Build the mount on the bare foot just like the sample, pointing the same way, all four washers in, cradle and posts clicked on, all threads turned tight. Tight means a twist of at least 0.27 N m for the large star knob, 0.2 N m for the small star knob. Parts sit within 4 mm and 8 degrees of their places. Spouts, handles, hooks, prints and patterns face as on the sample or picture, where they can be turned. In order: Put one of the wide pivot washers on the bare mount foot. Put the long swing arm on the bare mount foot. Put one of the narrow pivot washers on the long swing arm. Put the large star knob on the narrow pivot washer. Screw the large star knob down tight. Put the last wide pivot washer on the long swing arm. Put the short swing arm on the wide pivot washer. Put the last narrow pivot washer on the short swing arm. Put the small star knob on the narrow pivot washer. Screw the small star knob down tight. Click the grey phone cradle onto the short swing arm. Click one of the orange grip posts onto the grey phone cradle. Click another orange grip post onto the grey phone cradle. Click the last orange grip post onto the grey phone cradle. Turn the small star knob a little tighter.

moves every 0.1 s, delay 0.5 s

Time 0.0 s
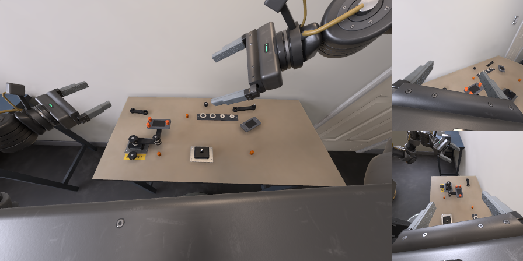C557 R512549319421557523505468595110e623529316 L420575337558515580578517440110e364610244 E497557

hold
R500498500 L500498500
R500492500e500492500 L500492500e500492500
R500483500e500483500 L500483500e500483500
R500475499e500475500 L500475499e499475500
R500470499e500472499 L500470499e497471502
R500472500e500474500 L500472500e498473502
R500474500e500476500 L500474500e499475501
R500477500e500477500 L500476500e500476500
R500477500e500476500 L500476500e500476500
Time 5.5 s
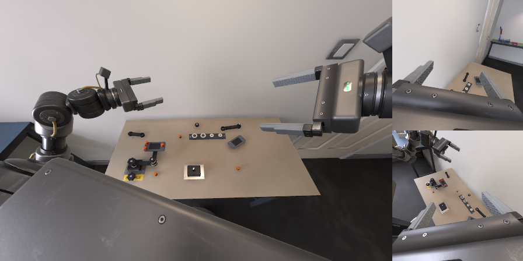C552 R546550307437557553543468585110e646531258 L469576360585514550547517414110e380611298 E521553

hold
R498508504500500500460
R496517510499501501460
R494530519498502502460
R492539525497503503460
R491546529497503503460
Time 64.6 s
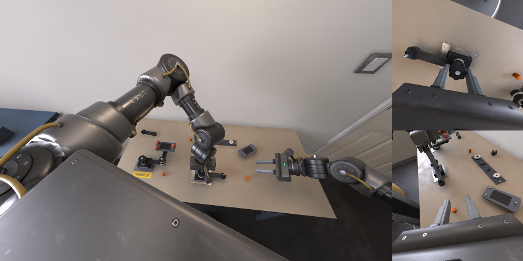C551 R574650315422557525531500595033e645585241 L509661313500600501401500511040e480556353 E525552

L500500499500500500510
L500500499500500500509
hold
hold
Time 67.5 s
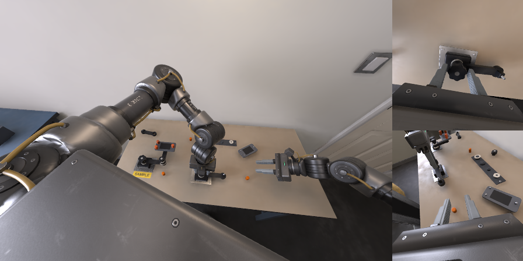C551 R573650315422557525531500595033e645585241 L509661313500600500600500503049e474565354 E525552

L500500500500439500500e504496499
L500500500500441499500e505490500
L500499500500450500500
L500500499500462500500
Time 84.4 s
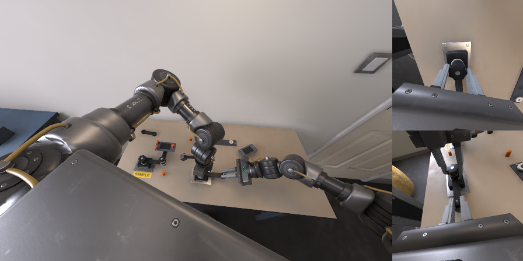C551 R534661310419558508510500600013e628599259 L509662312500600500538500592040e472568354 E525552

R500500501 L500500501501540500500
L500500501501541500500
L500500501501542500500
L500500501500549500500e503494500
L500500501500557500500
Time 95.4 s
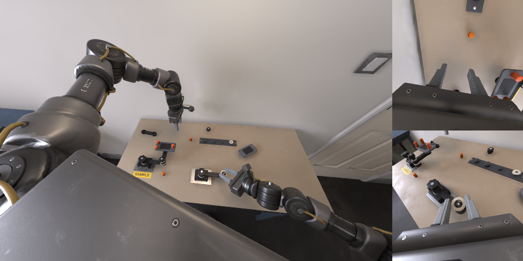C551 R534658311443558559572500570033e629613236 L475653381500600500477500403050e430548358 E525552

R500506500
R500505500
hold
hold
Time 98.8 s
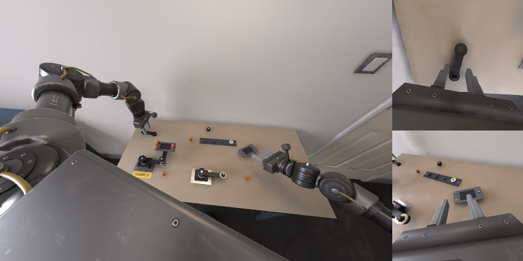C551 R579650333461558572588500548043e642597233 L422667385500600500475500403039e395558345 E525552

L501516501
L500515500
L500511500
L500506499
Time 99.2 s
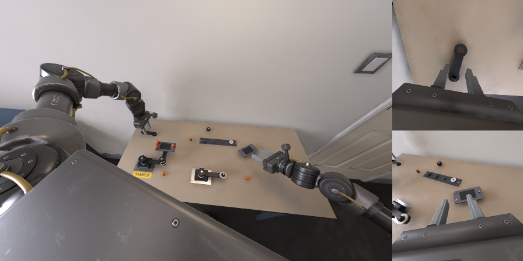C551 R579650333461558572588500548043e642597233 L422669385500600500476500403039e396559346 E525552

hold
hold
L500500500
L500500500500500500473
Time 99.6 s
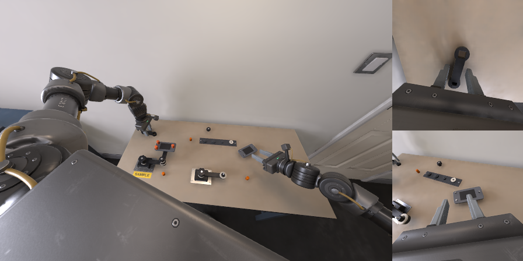C551 R579650333461558572588500548043e642597232 L422675385500600500476500403039e398563346 E525552

hold
hold
hold
hold
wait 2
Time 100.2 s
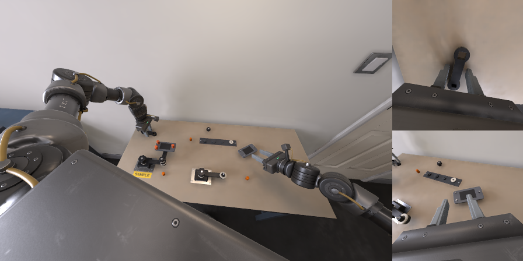C551 R579650333461558572588500548043e642597233 L423675385500600500476500403039e399563347 E525552

hold
L502491499
L505482497500502500500
L516474491500506500500
L528472484500510500500
L540471478500514500500
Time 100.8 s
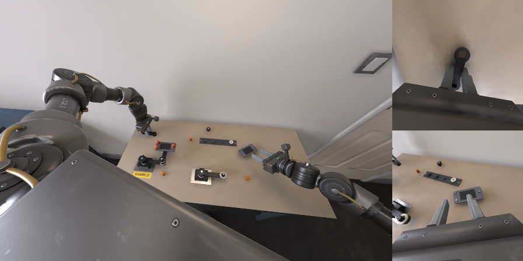C551 R579650333461558572588500548043e642597233 L423675385500600500476500403020e399563347 E525552

L545471475500516500500e508483506
L547472474499517500500e514483509
Re501498501 L549473474499517500500e520483511
L550475475499517500500
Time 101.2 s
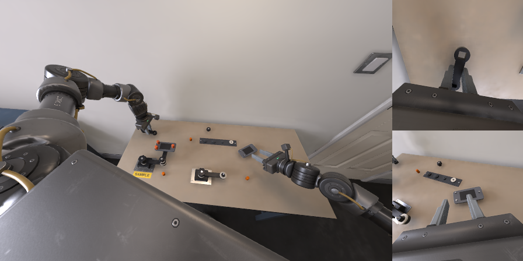C551 R579650333461558572588500548043e642597233 L428667382500600500470500405020e397558346 E525552

L550477477500517500500
L546482480500516500500
L539486484500513500500
L527491490499509500500
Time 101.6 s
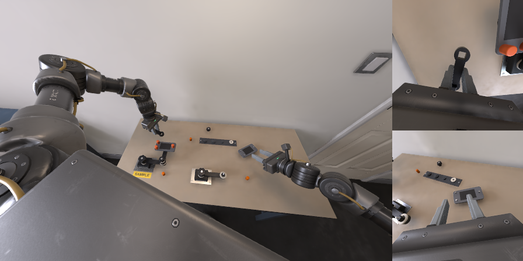C551 R579650333461558572588500548043e642597233 L443657373500600501453501412020e399553348 E525552

L518494493499506500500
L517495493499506500500
L524494491500508499500
L537492485500512499500e534494508
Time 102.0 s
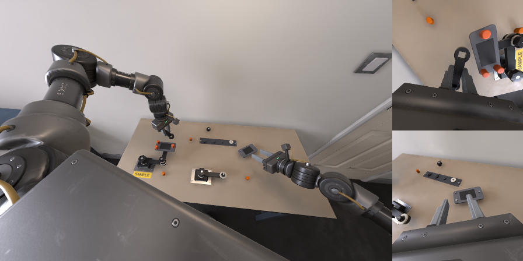C551 R579650333461558572588500548043e642596233 L463649364500600501433500426020e412548354 E525552

L547490480500515500500e543491510
L553491475500518500500e552491509
L554493473500518500500e553494507
L552497470500519500500
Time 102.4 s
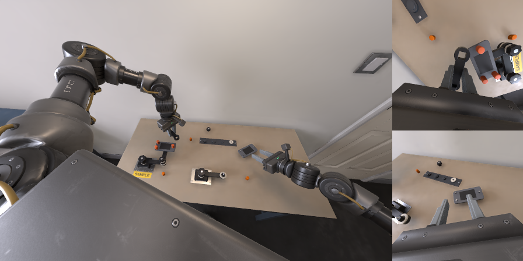C551 R579650333461558572588500548043e643596233 L469647362500600500428500431020e417547355 E525552

L552498469500518500500
L551502467500518500500
L551504466500518500500
L549507465500519500500
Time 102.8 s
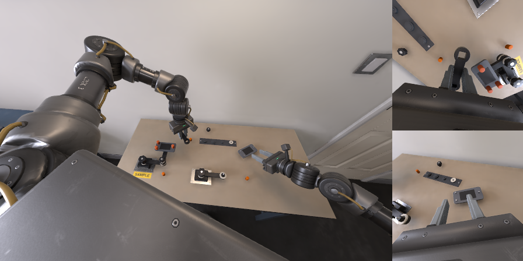C551 R579650333461558572588500548043e642597233 L489644353500600500414500449020e436544359 E525552

L548509464500519499500
L547512464500519499500
L546514464500518499500
L540514468500516500500
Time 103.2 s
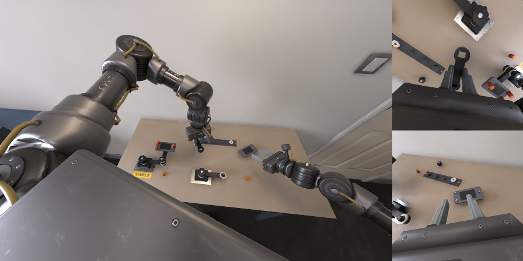C551 R579650333461558572588500548043e642597233 L507644342500600500405500469020e454545359 E525552

L533513473500513500500
L521514483500509500500
L510515492
L502511498
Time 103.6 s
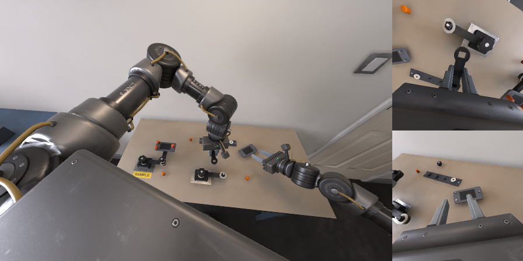C551 R579650333461558572588500548043e642597233 L527649327500600500400500496020e480550353 E525552

L500505500
hold
hold
hold
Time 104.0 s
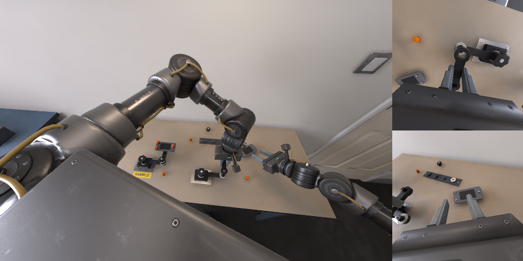C551 R579650333461558572588500548043e642597233 L536654320500600500400500509020e490554348 E525552

L500501499
L500503499
L500505499
L500506500
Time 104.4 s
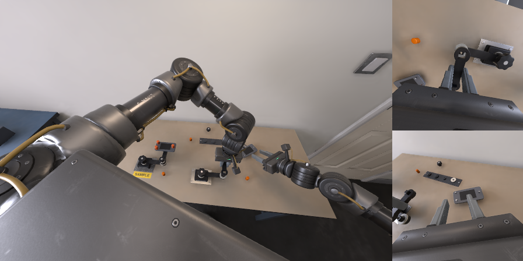C551 R579650333461558572588500548043e642597233 L537656319500600500400500509020e492556347 E525552

L500506500
L500506500
L500506500
L500506500
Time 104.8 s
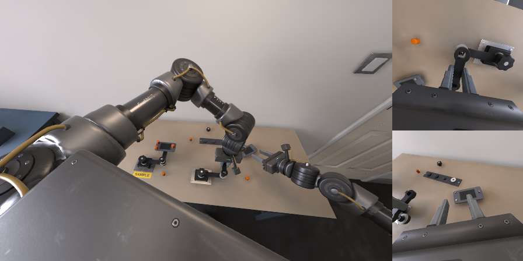C551 R579650333461558572588500548043e642597233 L537657319500600500400500509020e492557347 E525552

L500506500
L500506500
L500506500
L500507500
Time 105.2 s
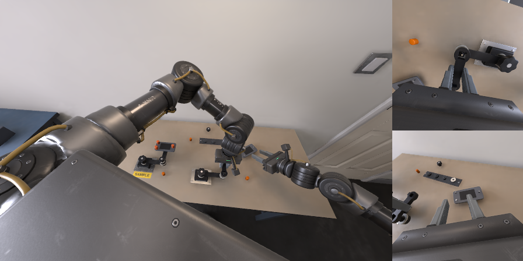C551 R579650333461558572588500548043e642597233 L537659319500600500400500509020e492558347 E525552

L500505500
hold
hold
hold
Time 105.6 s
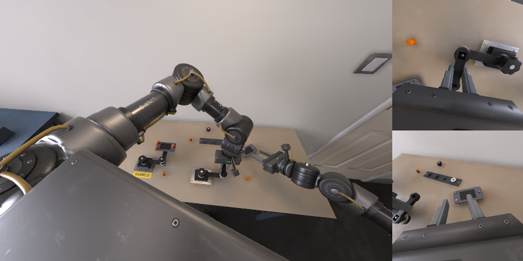C551 R579650333461558572588500548043e642597233 L537661319500600500400500509020e493560346 E525552

L500499500500501500512
hold
hold
hold
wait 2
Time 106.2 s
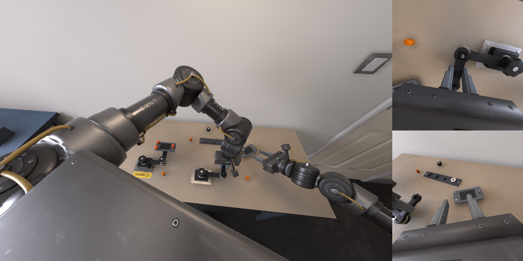C551 R579650333461558572588500548043e642597233 L537663319500600500400500509020e493562346 E525552

R495501506500500500494 L499492500
R490503514 L498484501500498500500
R482506525 L492477507500495499500e489481508
R477509534 L485478514500491500500e480480512
R472511541 L476484522500487500500e472486515
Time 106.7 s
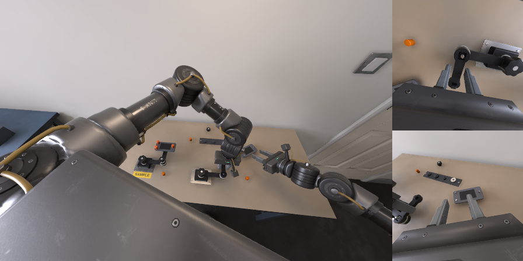C551 R579650333461558572588500548043e642597233 L537663319500600500401500510032e493561346 E525552

R470512544 L471493527499483500500e467493516
R469512545 L468498531499481500500e460498517
R470512544500500499500 L468500531500480500500
R474511538 L467500530500480500500
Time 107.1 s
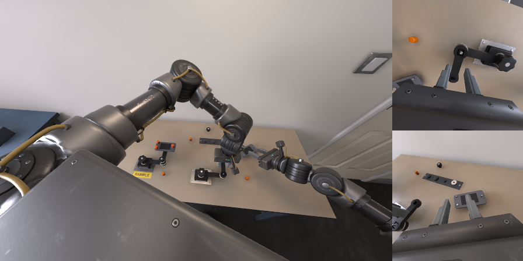C551 R573653341461558572588500548037e637600241 L534656322501600500400501504032e489555349 E525552

R480510530 L468499530500480500500
R487513518500500500500 L468500530500481500500
R494513509 L468500530500481500500
R499510502 L469500530500481500500
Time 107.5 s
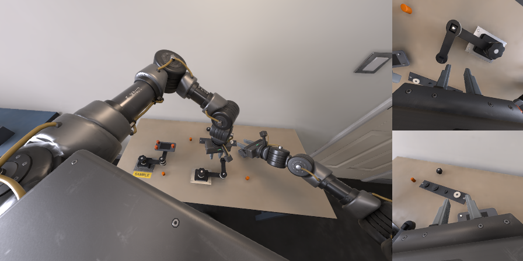C551 R562656358461558571588500548037e625603257 L523652332501600500402500481032e475552355 E525552

L471500528500482501500
L477500522500486501500
L483500515500490500500
R500500500 L491500508
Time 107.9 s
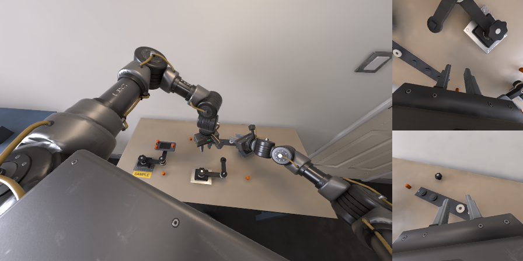C551 R556660366461558571587500549037e618605265 L512652342501600500409501460032e464552358 E525552

L497500503500498500500
hold
hold
L500500500
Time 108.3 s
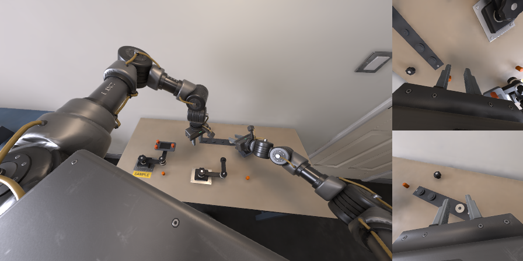C551 R556662367461558571587500548037e616606265 L502652353501600499420500440032e449552359 E525552

R499503499
R499509499
R499515499
R500516500
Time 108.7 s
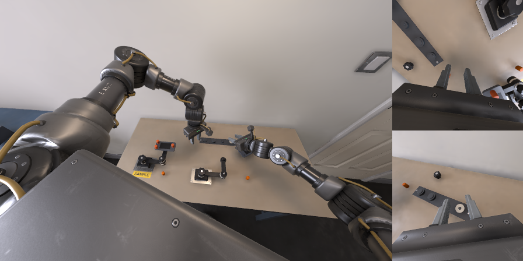C551 R556662367461558571587500548037e616606265 L501652354501600499421500438032e448552360 E525552

R500515500
R500512499
R500509499
hold
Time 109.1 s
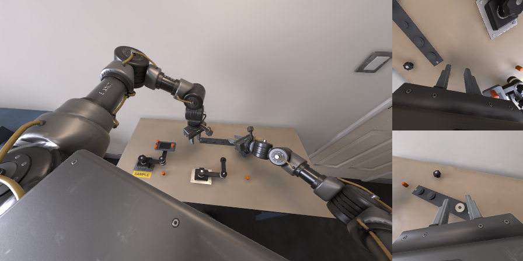C551 R556664367461558571587500548037e616606265 L501652354501600499421500438032e448552360 E525552

hold
hold
R499500500500500500482
hold
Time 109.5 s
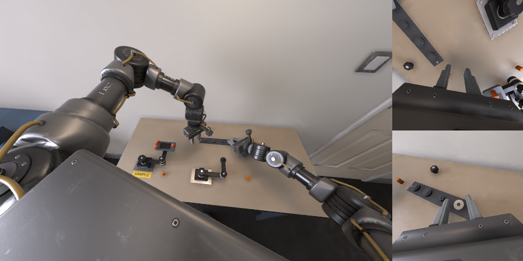C551 R556669367461558571587500548037e613609265 L501652354501600499421500438032e448552359 E525552

hold
R500499500
hold
hold
R500500500500500500495
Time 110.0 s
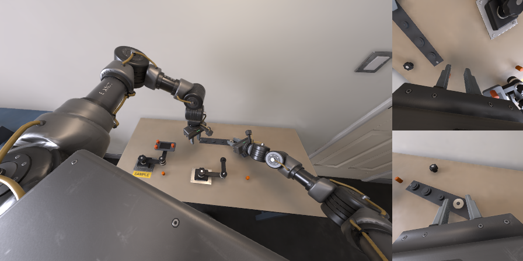C551 R556670367461558571587500548030e613609265 L501652354501600499421500438032e448552360 E525552

hold
hold
R500492500
R499484498
R496478491500497500500
